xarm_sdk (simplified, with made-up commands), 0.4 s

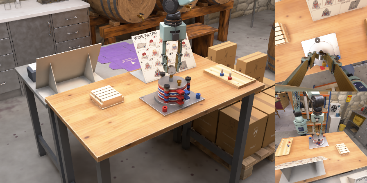R 756 320 178, 0 0 -100, -40 -91 0, 48. Camera -433 1355 899, 72 -49 -48, -57 -82 -2
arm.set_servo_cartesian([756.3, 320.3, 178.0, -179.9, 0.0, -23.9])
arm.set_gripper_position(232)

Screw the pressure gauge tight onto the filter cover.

arm.set_servo_cartesian([755.8, 321.1, 175.9, -179.9, -0.2, -60.8])
arm.set_gripper_position(196)
